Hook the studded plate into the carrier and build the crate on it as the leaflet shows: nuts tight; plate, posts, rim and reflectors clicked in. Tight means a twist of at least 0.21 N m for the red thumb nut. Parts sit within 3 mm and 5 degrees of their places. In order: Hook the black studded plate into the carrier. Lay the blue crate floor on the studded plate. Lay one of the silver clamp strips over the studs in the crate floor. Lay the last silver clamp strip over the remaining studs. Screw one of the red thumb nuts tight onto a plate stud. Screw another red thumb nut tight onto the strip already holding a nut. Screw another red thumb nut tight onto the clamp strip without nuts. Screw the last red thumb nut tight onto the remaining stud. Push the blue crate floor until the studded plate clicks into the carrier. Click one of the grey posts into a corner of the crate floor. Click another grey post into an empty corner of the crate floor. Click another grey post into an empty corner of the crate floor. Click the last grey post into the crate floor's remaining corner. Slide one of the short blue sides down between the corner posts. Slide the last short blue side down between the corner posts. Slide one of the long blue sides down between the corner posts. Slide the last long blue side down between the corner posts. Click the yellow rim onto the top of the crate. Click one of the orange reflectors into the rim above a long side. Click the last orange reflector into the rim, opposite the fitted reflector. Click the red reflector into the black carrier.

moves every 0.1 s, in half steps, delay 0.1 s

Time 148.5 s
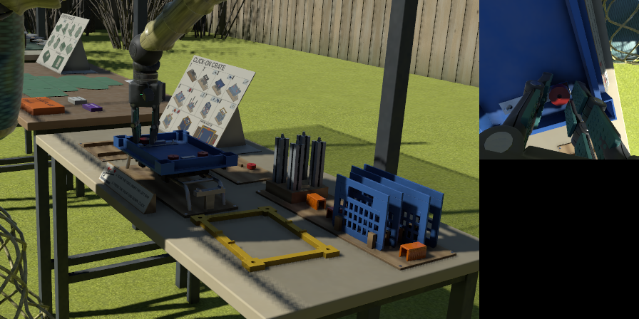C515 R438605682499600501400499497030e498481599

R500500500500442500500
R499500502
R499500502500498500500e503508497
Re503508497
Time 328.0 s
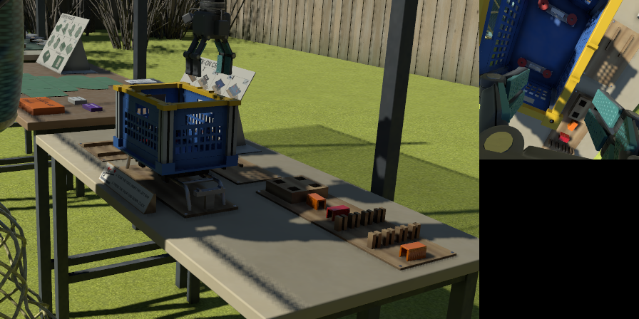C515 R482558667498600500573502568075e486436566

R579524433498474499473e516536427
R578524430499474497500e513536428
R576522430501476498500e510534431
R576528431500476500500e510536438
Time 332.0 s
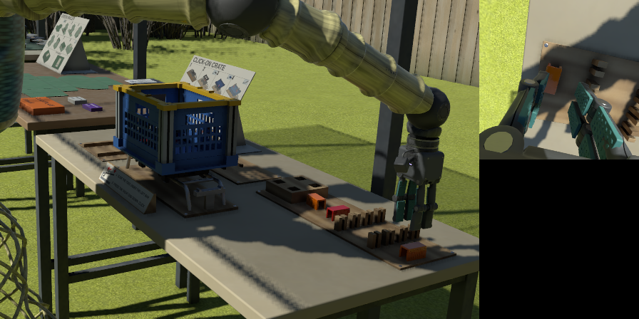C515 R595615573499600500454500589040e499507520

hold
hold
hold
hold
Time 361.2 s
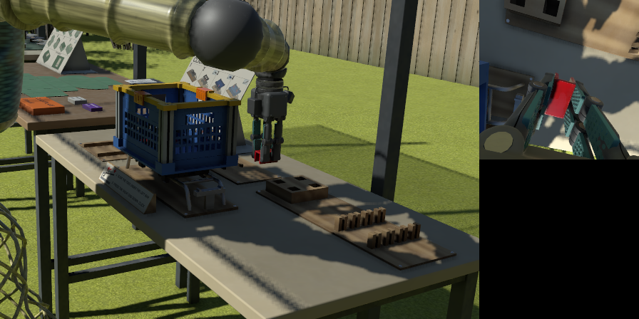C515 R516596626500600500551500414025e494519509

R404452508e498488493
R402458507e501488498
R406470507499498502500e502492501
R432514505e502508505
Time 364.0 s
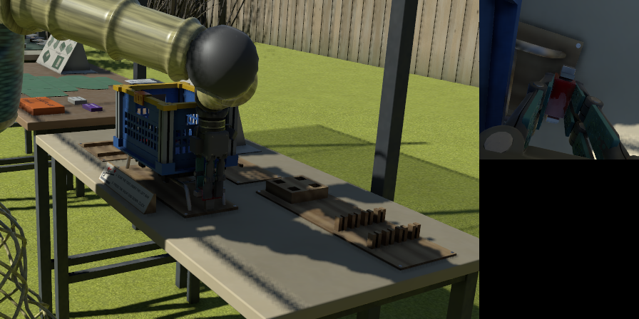C515 R485622627500600500553501415025e493531511

R498518499
R498520499500500500500
R498520499
hold
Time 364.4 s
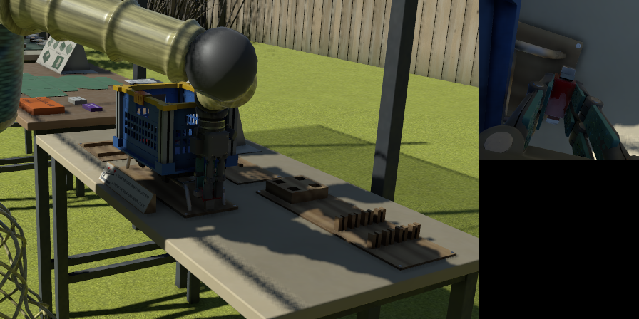C515 R486623627500600500553500415025e493532511

hold
R498510499
R498502499502500501510
R498500499502500501509
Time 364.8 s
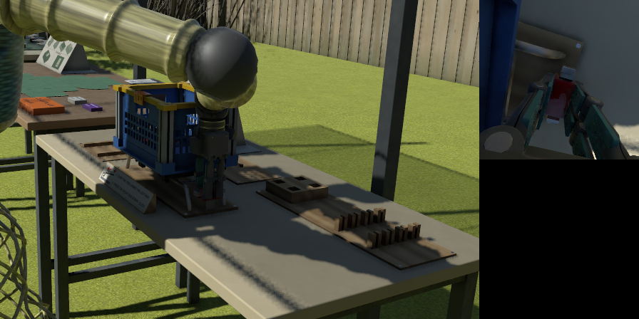C515 R486623627500600500553500415025e493532511

hold
hold
R499494502
R499472502
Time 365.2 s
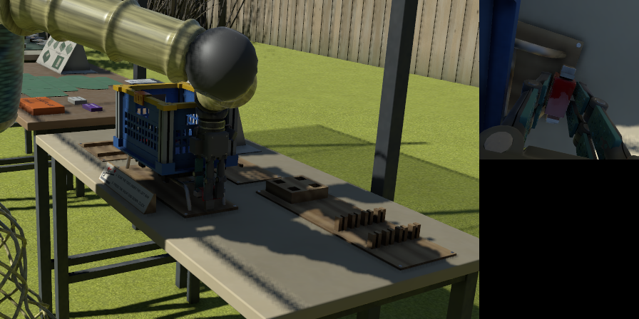C515 R485623627500600501553501415034e493532511

R501446498e499480491
R506434489e495474479
R513434477e490470469
R522438461e483466458
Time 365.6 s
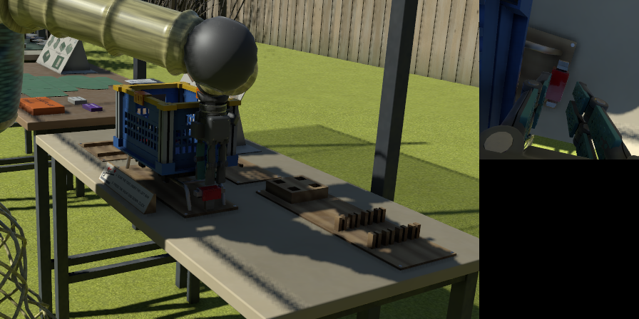C515 R486611625500600501553501415034e493528508

R530440451e478464450
R532442446e473468446
R530446451
R519466471
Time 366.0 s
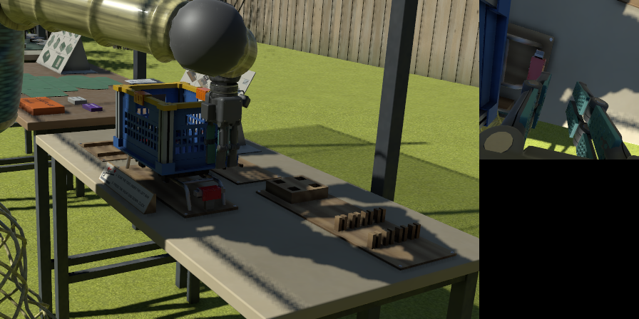C515 R493598614500600501553501415034e488520497

R505488491
hold
hold
hold
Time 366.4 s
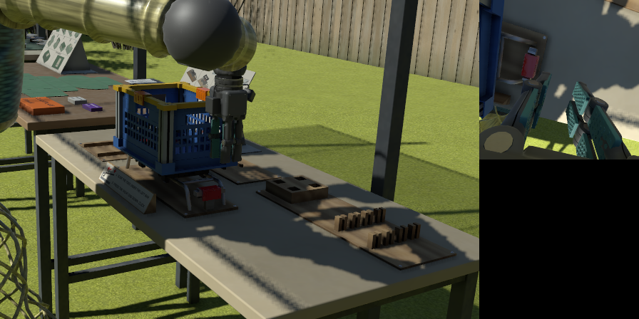C515 R495595612500600501553501415034e486518493

hold
hold
hold
hold
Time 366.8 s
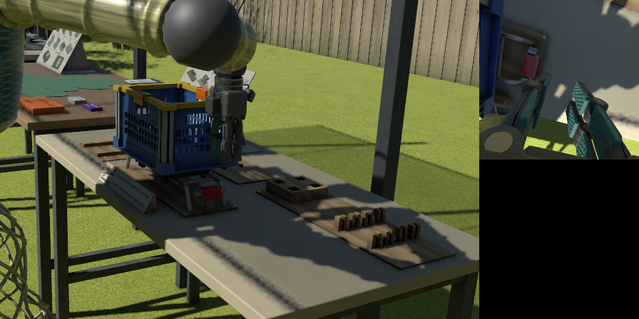C515 R495595612500600501553501415034e486518493

hold
hold
hold
hold
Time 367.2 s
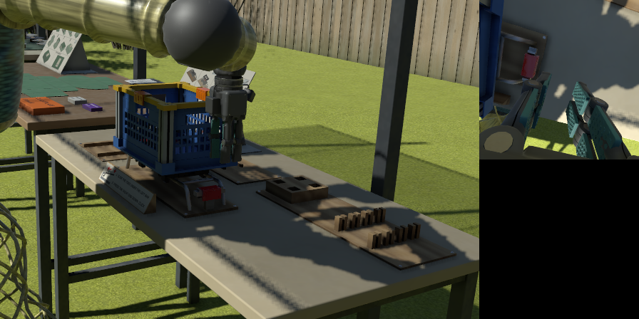C515 R495595612500600501553501415034e486518493

done
